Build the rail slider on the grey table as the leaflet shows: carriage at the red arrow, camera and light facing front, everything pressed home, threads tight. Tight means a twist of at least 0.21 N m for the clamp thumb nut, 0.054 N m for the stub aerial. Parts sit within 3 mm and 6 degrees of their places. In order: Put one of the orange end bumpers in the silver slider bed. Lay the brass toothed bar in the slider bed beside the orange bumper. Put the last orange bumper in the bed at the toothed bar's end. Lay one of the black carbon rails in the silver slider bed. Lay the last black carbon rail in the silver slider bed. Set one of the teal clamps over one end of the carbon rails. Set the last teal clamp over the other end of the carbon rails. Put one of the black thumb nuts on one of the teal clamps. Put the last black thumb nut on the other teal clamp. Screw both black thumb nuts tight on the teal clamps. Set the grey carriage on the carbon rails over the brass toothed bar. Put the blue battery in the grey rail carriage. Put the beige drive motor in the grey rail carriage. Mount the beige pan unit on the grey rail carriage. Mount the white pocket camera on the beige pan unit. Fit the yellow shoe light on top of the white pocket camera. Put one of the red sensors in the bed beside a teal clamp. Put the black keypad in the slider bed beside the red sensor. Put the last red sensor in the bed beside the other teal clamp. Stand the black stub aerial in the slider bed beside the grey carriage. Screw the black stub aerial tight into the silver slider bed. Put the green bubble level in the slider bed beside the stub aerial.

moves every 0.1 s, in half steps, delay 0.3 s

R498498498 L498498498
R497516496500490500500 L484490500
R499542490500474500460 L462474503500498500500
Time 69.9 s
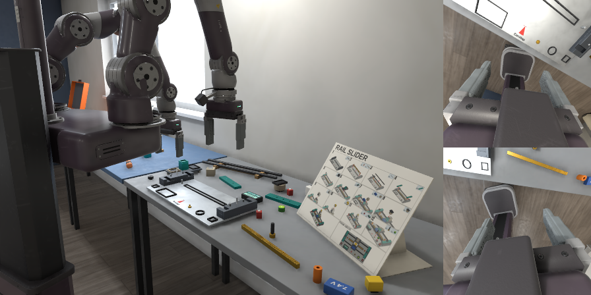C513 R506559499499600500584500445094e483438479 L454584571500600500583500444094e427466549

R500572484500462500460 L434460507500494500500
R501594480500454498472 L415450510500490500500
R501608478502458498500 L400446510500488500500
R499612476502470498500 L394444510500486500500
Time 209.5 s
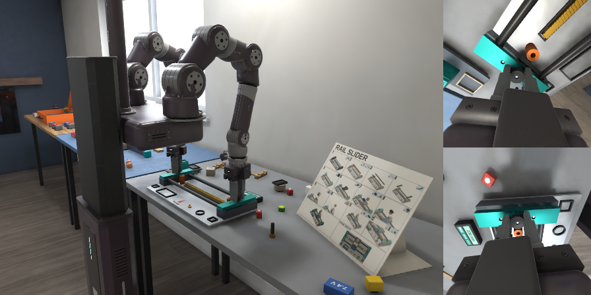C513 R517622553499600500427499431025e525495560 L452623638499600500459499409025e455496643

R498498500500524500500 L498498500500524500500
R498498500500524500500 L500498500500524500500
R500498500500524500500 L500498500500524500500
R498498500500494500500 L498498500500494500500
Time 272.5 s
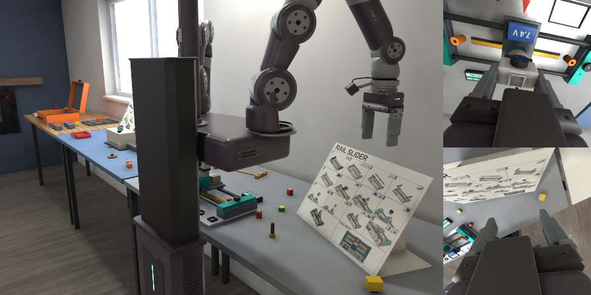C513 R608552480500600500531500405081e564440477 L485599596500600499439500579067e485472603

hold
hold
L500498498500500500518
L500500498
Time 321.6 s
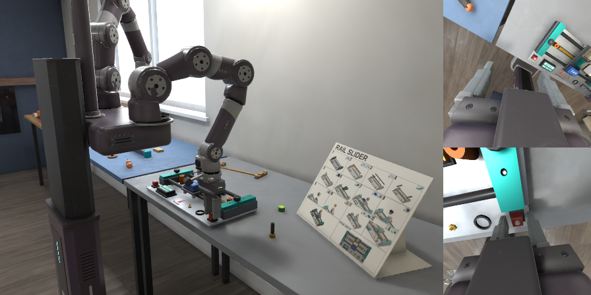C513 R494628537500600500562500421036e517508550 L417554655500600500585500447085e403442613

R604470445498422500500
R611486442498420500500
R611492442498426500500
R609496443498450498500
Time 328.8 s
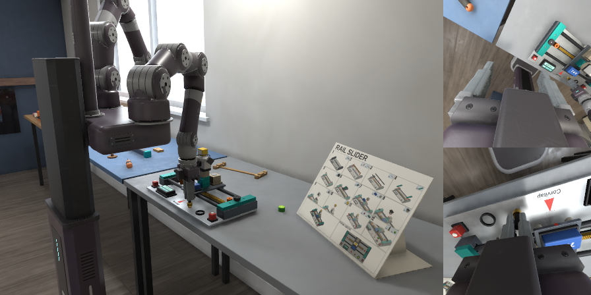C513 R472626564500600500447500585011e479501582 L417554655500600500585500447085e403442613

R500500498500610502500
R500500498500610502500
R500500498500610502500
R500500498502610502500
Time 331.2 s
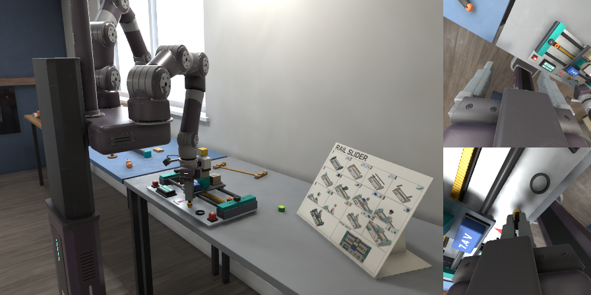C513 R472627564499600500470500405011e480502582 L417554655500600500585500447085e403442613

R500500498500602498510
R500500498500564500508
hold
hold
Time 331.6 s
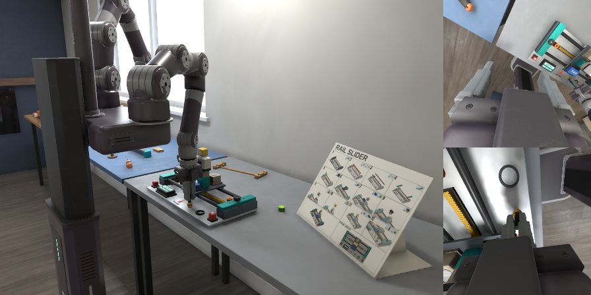C513 R472627564500600500415500447011e480502582 L417554655500600500585500447085e403443613

R500500498500492500500
R500500498500456500500
R500498498500418498500
R500498498500398498500
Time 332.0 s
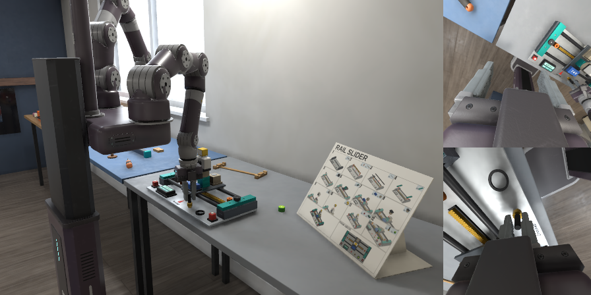C513 R472627564500600500407500462019e480502582 L417554655500600500585500447085e403442613

R499498496500394500500
R499498496500394500500
R500500498500396500500
R500500498500396500500
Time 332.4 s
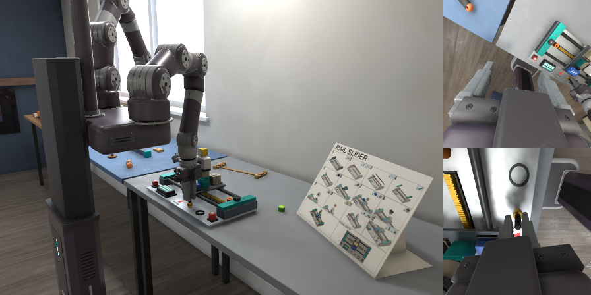C513 R472627565500600500444500417019e479502582 L417554655500600500585500447085e403442613

R500498498500394500500
R500498498500394500500e503502506 Le500502500
R500500498500394500500
R499500496500396500500
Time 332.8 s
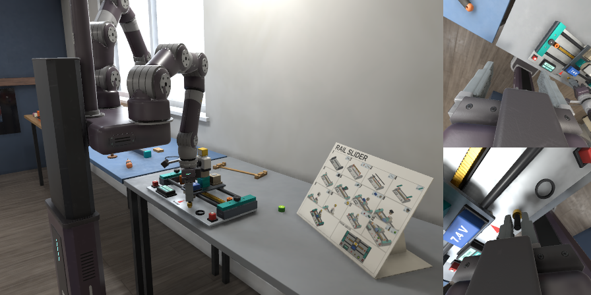C513 R472627564500600500518500402019e479502582 L417554655500600500585500447085e403442613

R500498498500396500500
R500498498500394498500
R499498496500394498500
R497498496500396500500
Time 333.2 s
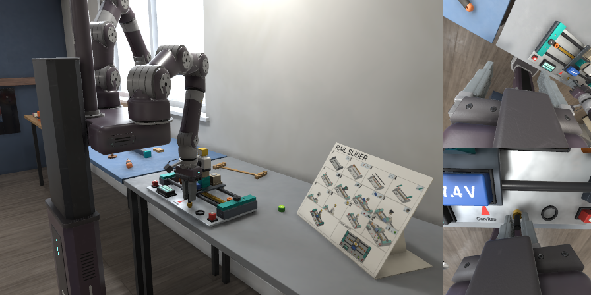C513 R472627564500600500588500452019e480502582 L417554655500600500585500447085e403443613

R500500498500396500500
R500500498500396500500
R500498498500396498500
R500498498500394498500
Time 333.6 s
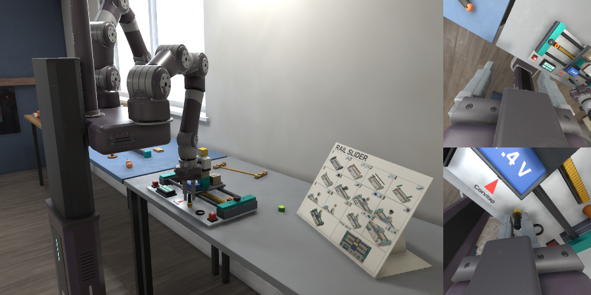C513 R472627564500600500596500528019e480502582 L417554655500600500585500447085e403443613

R499500496500394500500
R499500496500394500500
R500498498500396500500
R500498500502396500500
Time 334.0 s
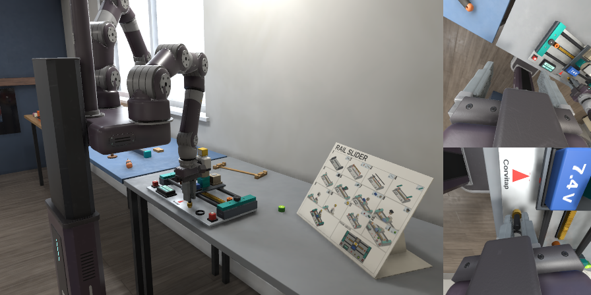C513 R472627564500600500556500583019e479502582 L417554655500600500585500447085e403443613

R500498498502394500500e501502506 Le500502500
R500498498500394498500
R499500496500402498500
R500500498500438500500
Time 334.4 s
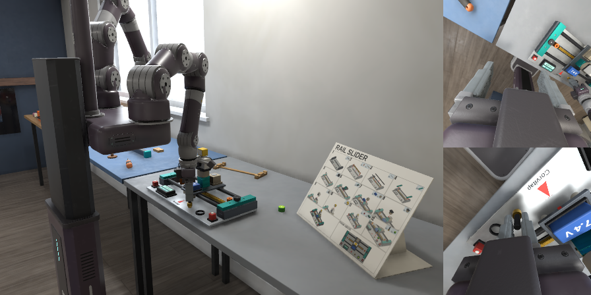C513 R472627565500600500472500596019e480502582 L417554655500600500585500447085e403443613

hold
hold
hold
hold
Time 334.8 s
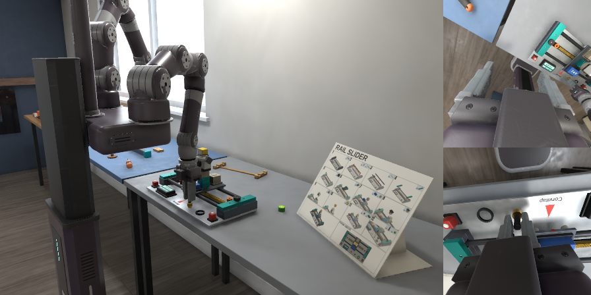C513 R472627564500600499431500573019e480502582 L417554655500600500585500447085e403443613

hold
R499498496
hold
R499500496
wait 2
R500498498500500500482
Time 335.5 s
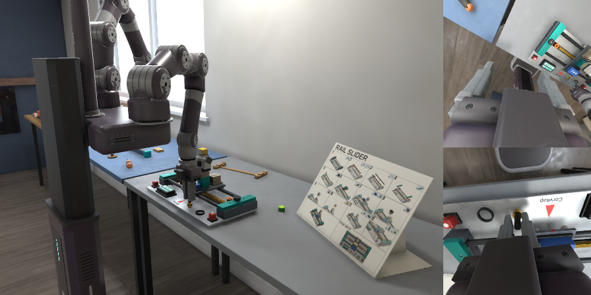C513 R472627564500600500432500573019e480502582 L417554655500600500585500447085e403443613

hold
hold
hold
R501498496502506500500
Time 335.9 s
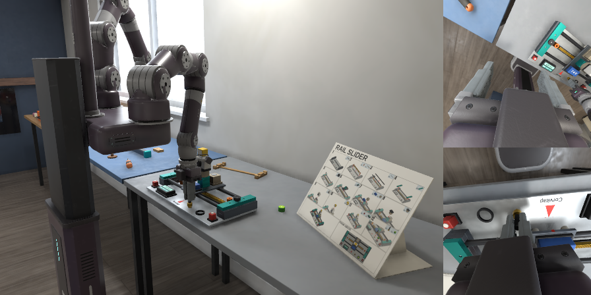C513 R472627564500600499432500573011e480502582 L417554655500600500585500447085e403443613

R501498496502542500500
R501498496500584500500
R501498496500602500500
R501498496500606500500
R501498496500608500500
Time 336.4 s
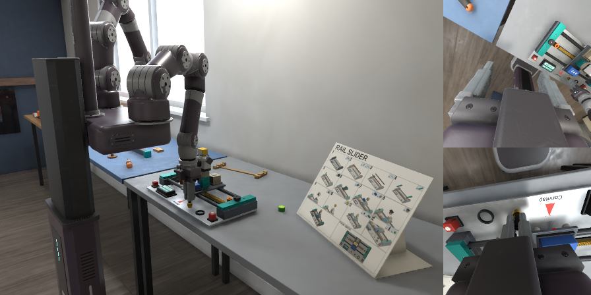C513 R472627564500600500441500581011e480502582 L417554656500600500585500447085e403443613

R501498496500608500500
R501498496500606500500
R501498496500606500500
R501498496500606500500
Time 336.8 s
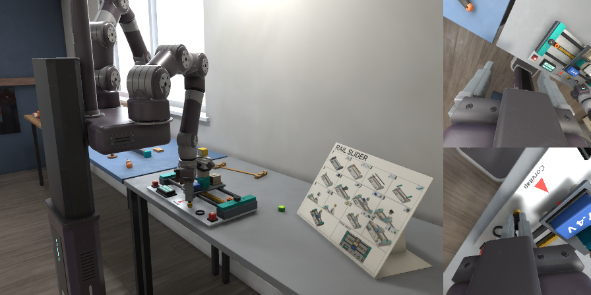C513 R472627564500600500514500599011e480502582 L417554655500600500585500447085e403443613

R501498496502606500500
R501498496502608500500
R501498496500602500500
R501498496500578500500
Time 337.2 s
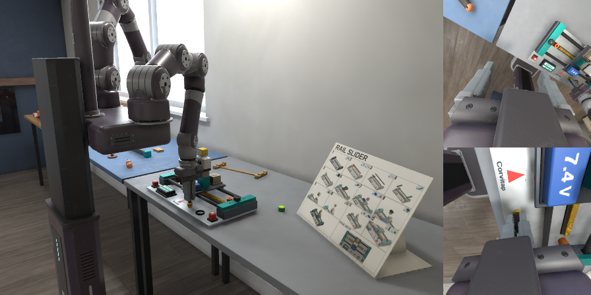C513 R472627564500600500580500560011e480502582 L417554655500600500585500447085e403443613

R501498496502552500500
R501498496502538500500
R501498496500536500500
R501498496500536500500
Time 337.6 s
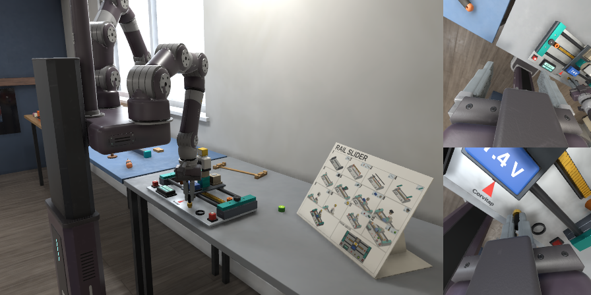C513 R472627564500600500600500495011e480502582 L417554655500600500585500447085e403443613

R501498496502540500500
R501498496502564500500
R501498496500592500500e501502506 Le500500498
R501498496500604500500
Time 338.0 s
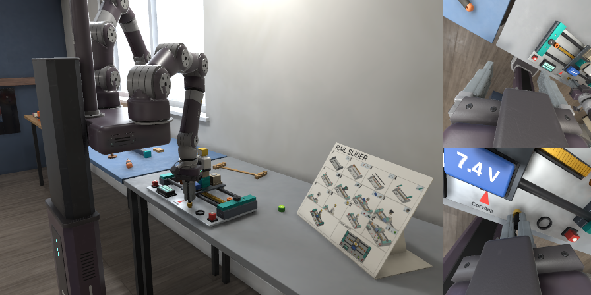C513 R472627564500600500595500468011e480502581 L417554655500600500585500447085e403443613

R501498496500606500500
R501498496500606500500
R501498496500606500500
R501498496500606500500
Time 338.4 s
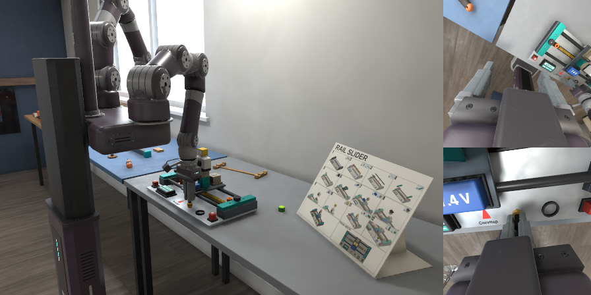C513 R472627564500600500552500415011e480502582 L417554655500600500585500447085e403443612

R501498496500606500500
R501498496500608500500
R501498496500608500500
R501498496500606500500
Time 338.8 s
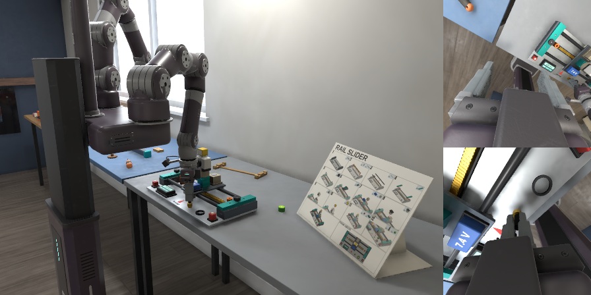C513 R472627564500600500487500401011e480502582 L417554655500600500585500447085e403443612

R501498496500598500510
R501498496500564500508
hold
hold
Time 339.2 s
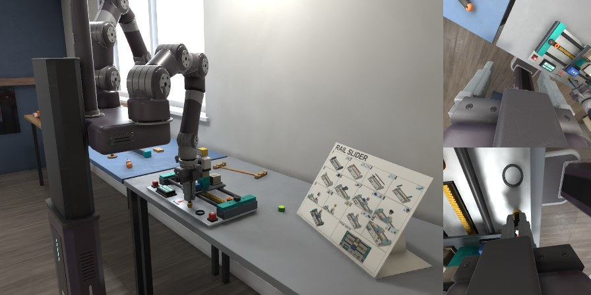C513 R472627564500600500420499440011e480502582 L417554655500600500585500447085e403443612

R498498500502494500500
R498498500502458500500
R500500498500416498500
R499500496500398498500
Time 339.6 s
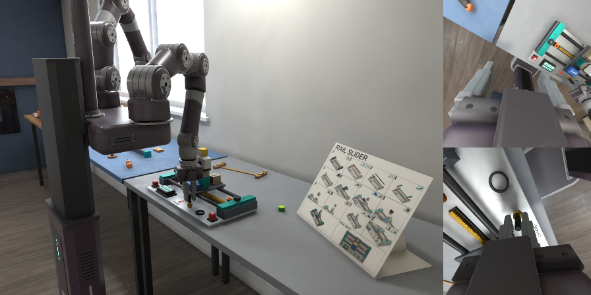C513 R472627564500600500407499464019e480502581 L417554655500600500585500447085e403443613

R499498496500396500500e503502506 Le500500498
R499498496500394500500
R500500498500394500500
R500500498500394500500
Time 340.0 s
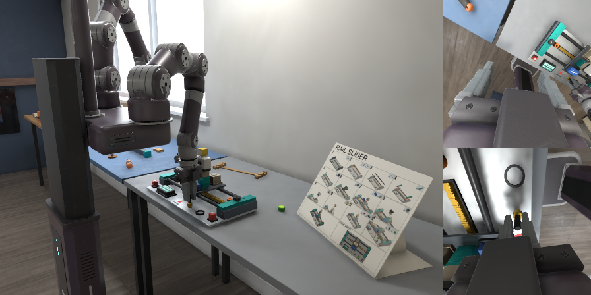C513 R472627564500600500436500424019e479502582 L417554655500600500585500447085e403443613

R500498498500396500500
R500498498500396498500
R500498498500394498500
R499498496500394500500
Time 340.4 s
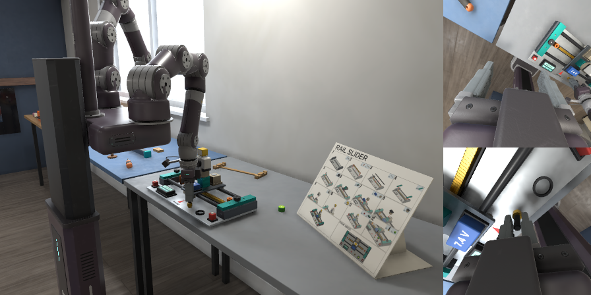C513 R472627564500600500519500402019e480502582 L417554655500600500585500447085e403443612

R499500496500396500500
R499500496500396500500
R500498498500394498500
R500498498500394498500
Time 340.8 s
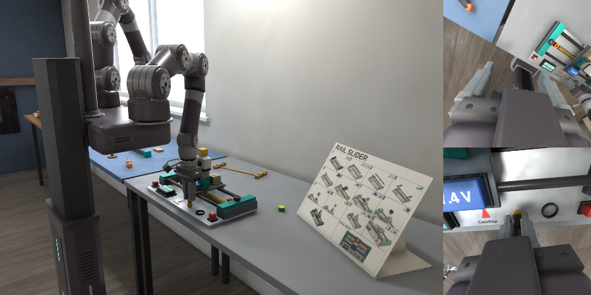C513 R472627564500600500583500444019e480502582 L417554655500600500585500447085e403443612

R498498498500396500500
R500498498500396500500
R500500498500396498500
R500500498500396498500e499502508 Le500500498
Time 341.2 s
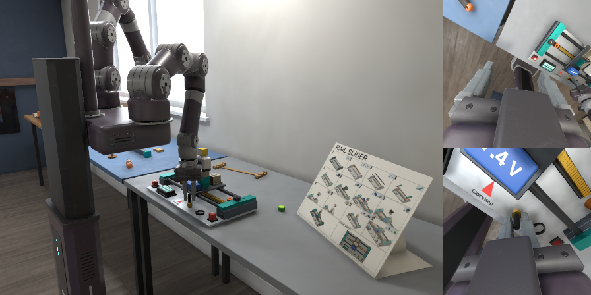C513 R472627564500600500600500509019e480502582 L417554655500600500585500447085e403443612

R500498498500394500500
R499498496500394500500
R500500498500394500500
R500500498500396498500
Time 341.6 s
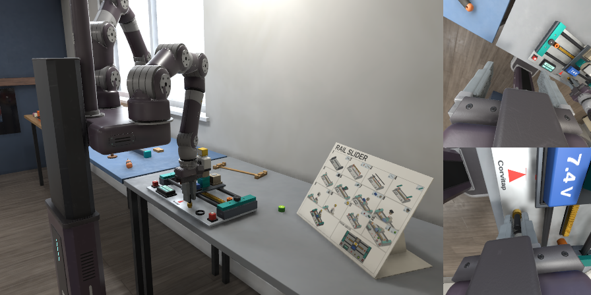C513 R472627564500600500565500576019e480502582 L417554655500600500585500447085e403443612

R500498498502396498500
R500498498502394500500
R499498496500402500500
R499498496500438500500
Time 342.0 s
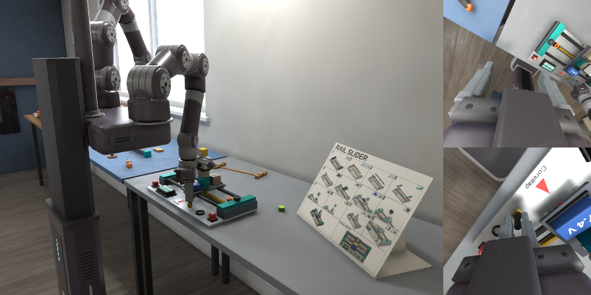C513 R472627564500600499492501600019e480502582 L417554655500600500585500447085e403443612

hold
hold
hold
R500500498500500500482
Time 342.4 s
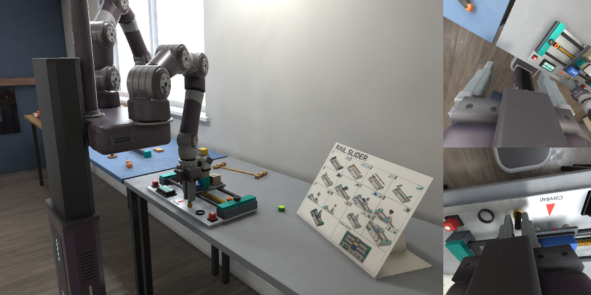C513 R472627564500600500432500574019e480502582 L417554655500600500585500447085e403443612

hold
hold
hold
R499500496500524500500
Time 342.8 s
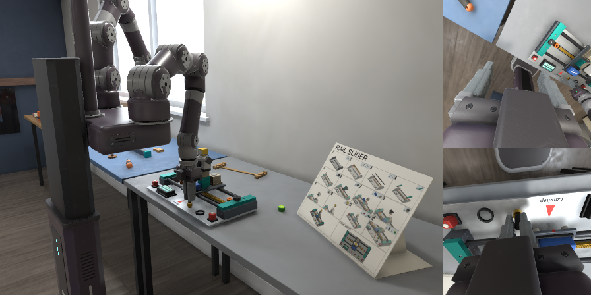C513 R472627564500600500431500573011e480502582 L417554655500600500585500447085e403443612

R499500496500566500500
R499500496500596500500
R499500496500604500500
R499500496500604500500
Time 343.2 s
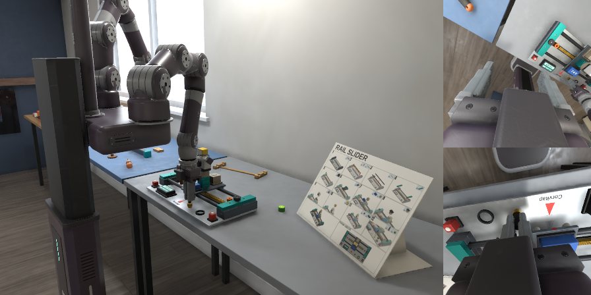C513 R472627564500600500442500581011e480502582 L417554655500600500585500447085e403443612

R499498496500606502500
R499498496500606502500
R499500496500606500500
R499500496500590500500
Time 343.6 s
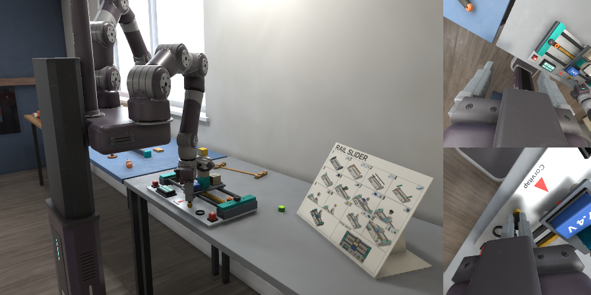C513 R472627564500600500525500597011e479502582 L417554655500600500585500447085e403443612

R499498496500560502500
R499498496502542500500e505502505 Le500500498
R500498498502536500500
R500498498502534500500
